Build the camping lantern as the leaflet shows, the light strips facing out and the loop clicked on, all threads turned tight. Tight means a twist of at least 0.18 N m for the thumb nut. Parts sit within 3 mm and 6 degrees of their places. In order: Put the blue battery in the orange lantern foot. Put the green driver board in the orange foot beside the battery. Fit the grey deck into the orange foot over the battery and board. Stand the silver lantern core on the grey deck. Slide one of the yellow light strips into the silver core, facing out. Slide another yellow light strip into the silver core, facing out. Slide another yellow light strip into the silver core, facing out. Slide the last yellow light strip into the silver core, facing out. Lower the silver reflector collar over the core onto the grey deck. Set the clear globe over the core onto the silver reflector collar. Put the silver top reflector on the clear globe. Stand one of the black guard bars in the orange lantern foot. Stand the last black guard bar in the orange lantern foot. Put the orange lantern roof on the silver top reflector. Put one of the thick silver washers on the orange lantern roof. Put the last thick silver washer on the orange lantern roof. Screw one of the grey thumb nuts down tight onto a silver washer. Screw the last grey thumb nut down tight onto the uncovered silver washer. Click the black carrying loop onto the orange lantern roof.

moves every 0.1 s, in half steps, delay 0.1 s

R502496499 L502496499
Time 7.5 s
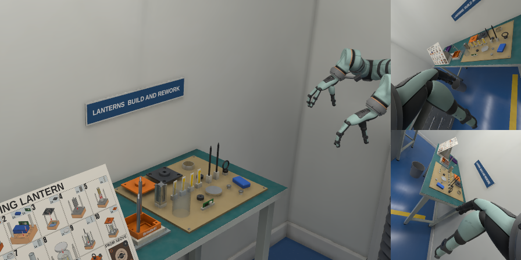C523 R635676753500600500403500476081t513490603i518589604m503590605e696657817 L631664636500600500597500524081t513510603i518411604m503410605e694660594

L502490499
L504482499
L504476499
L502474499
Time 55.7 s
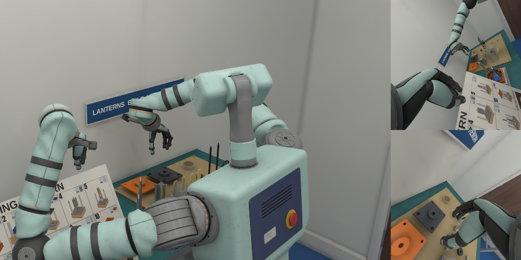C523 R482703688501600500560499580052t513507605i520571605m505571605e537633659 L436657565501598517495517402009t513471605i518450605m504450606e424680500

R518578560501476503500
R515574546501484503500
R510558528501492503500
R507540514
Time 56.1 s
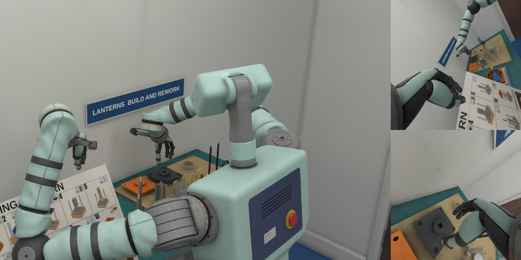C523 R485719700501600500547500588052t513507605i520571605m505571605e540643663 L436656565501599517495517402009t513471605i518450605m504450606e424680500

R505526504
R503514499
hold
hold
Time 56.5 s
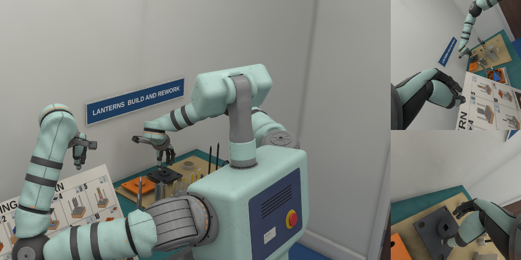C523 R486724702500600500547500588052t513507605i520571605m505571605e539646664 L436656565501599517495517402009t513471605i518450605m504450606e424680500

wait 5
R501498498
hold
hold
hold
R501508498
R501520498
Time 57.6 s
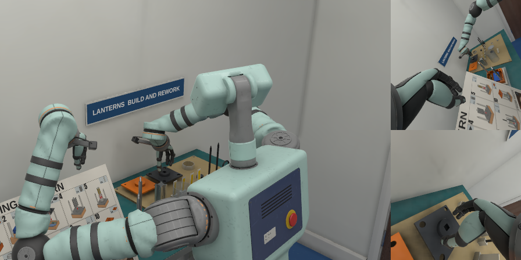C523 R485724702500600500547500588052t513507605i520571605m505571605e539646664 L436656565501599517495517402009t513471605i518450605m504450606e424680500

R503520499
R503516499
R501510498499498502500
R501506498
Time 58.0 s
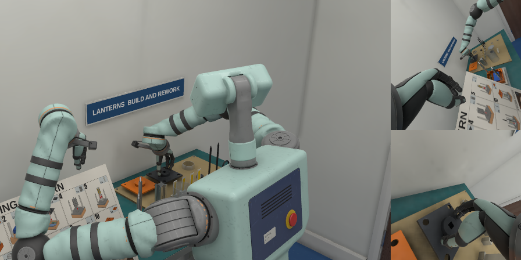C523 R485729702500600500547500588052t513507605i520571605m505571605e538649664 L436656565501599517495517402009t513471605i518450605m504450606e424680500

R503500499500500500500
hold
hold
Rt500503500i500497500m500497500
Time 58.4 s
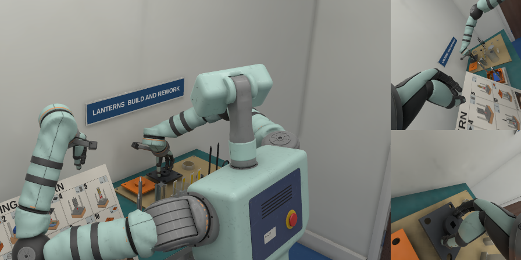C523 R485730702500600500546500589052t513507605i520571605m505571605e538649664 L436656565501599517495517402009t513471605i518450605m504450606e424680500

Rt500506500i500495500m500495500
Ri500495500
Rt500505500i500495500m500495500
Rt500504500i500495500m500495500
Rt500504500i500495500m500495500
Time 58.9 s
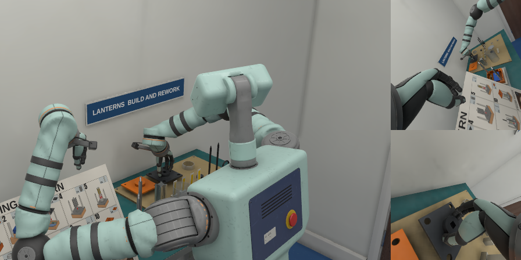C523 R485730702500600500546500589040t513513605i520565605m505566605e538649664 L436656565501599517495517402009t513471605i518450605m504450606e424680500

Rt500504500i500495500m500495500
Rt500505500i500498500m500498500
Rt501516497i499494499m500494498
Rt502526493i499490497m500489496
Rt502527492i499488497m500488496
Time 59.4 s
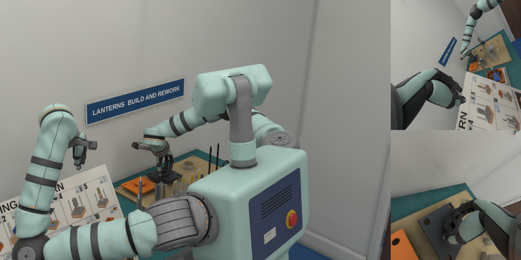C523 R485730702500600500546500589036t513515605i520563605m505563605e538649664 L436656565501599517495517402009t513471605i518450605m504450606e424680500

R503498499t502528492i499485497m500486496
Rt502527492
hold
hold
R503490499
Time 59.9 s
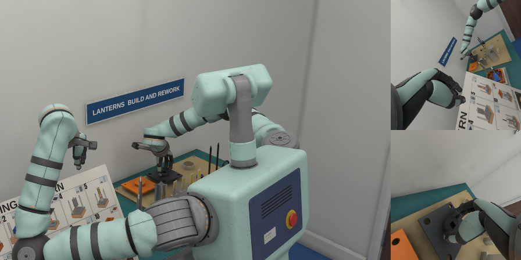C523 R485730702500600500546500589034t513516605i521562605m506563605e538649664 L436656565501599517495517402009t513471605i518450605m504450606e424680500

R502482496
R501472494500496500500
R501460487500490500500
R498444469500478500500
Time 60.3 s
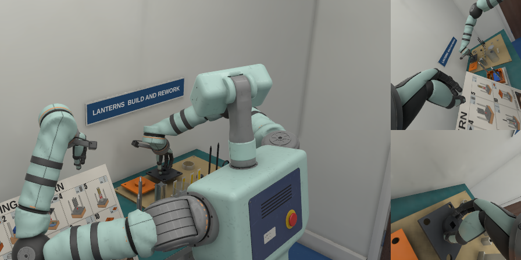C523 R485726701500600500544500590034t513516605i521562605m506563605e540645664 L436656565501599517495517402009t513471605i518450605m504450606e424680500

R495432450500466500500
R492428433500458500500
R490432424500456500500
R488436416498456499500t504528492
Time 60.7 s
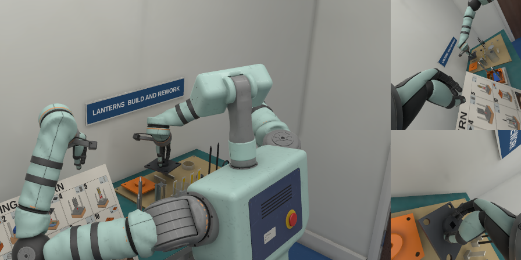C523 R483712689500600500519500598034t513516605i521562605m506563605e547633664 L436656565501599517495517402009t513471605i518450605m504450606e424680500

R485442413498456499500
R484448410498456499500
R485450409500456500500
R487454405500454500500
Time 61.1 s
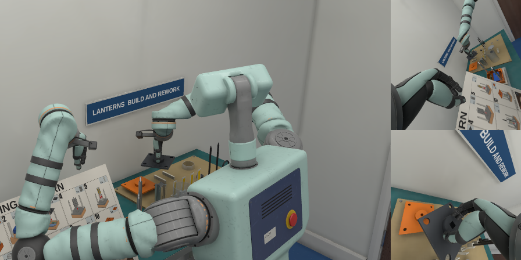C523 R480700670500600500485500599034t514516605i521562605m506563605e551624661 L436656565501599517495517402009t513471605i518450605m504450606e424680500

R486458402498454499500
R485462404498456499500
R486468407498456499500
R485472409498458499500
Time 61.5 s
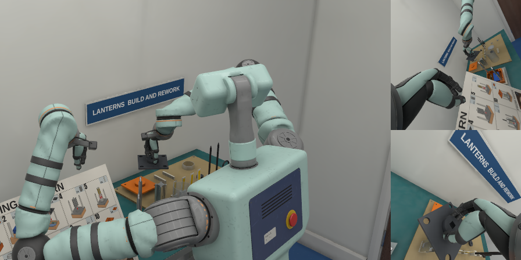C523 R476692649500600501453499588034t514516605i521562605m506563605e550619658 L436656565501599517495517402009t513471605i518450605m504450606e424680500

R487474409500458500500
R487478405500454500500
R486484402498452499500
R486492407497452501500
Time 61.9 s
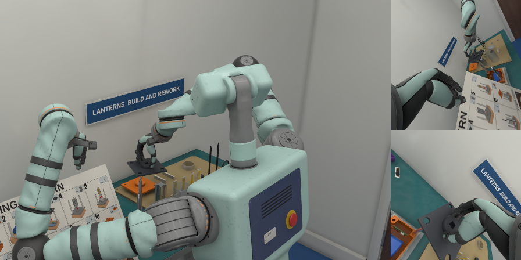C523 R473687629500600501426499568034t514516605i521562605m506563605e545616654 L436656565501599517495517402009t513471605i518450605m504450606e424680500

R487500418497456501500
R493510447498472499500
R497518472
R500516489
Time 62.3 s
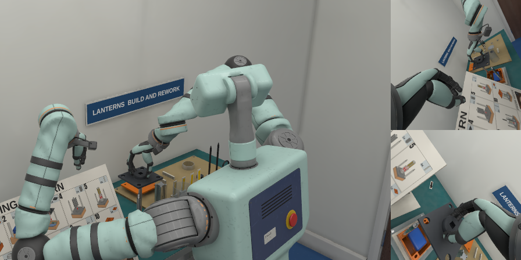C523 R471689614500600500411500547034t514516605i521562605m506563605e540617652 L436656565501599517495517402009t513471605i518450605m504450606e424680500

R502510496499500502500
hold
hold
hold
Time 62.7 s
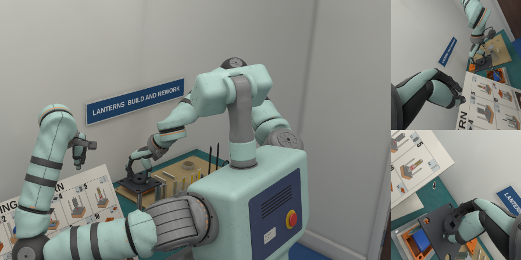C523 R470691613500600500411500546034t514516605i521562605m506563605e539618652 L436656565501599517495517402009t513471605i518450605m504450606e424680500

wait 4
R504500502500498500500
R504502502500496500500
R504502502
hold
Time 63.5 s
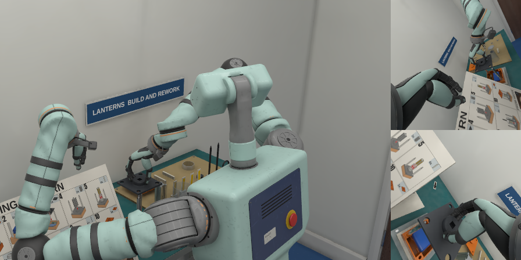C523 R470692613500600500411500545034t514516605i521562605m506563605e539618653 L436656565501599517495517402009t513471605i518450605m504450606e424680500

R502500501
hold
hold
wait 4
R504502500
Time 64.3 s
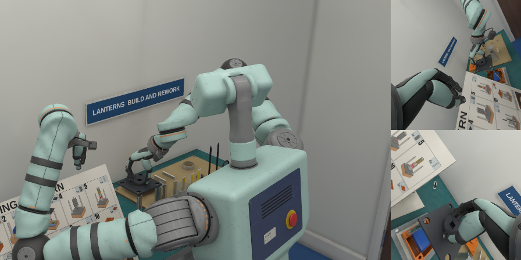C523 R470692614500600500411500545034t514516605i521562605m506563605e539618653 L436656565501599517495517402009t513471605i518450605m504450606e424680500

R504508500497500501500
R503510499
R503510499
R503506499
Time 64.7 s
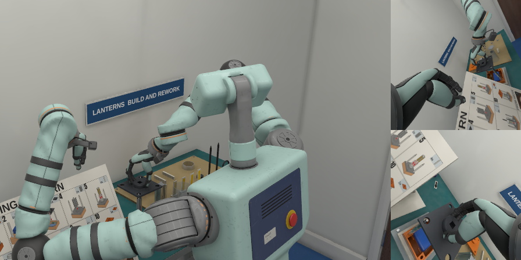C523 R471695613500600499411500545034t514516605i521562605m506563605e538620654 L436656565501599517495517402009t513471605i518450605m504450606e424680500

R503504499
Rt502528491i497486496
hold
R502496501
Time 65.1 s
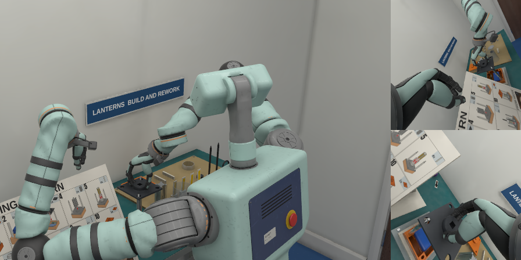C523 R471696613500600499411500545034t514516605i520562605m506563605e538621654 L436656565501598517495517402009t513471605i518450605m504450606e424680500

hold
hold
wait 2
R503498499503498499500
R503500499503496499500
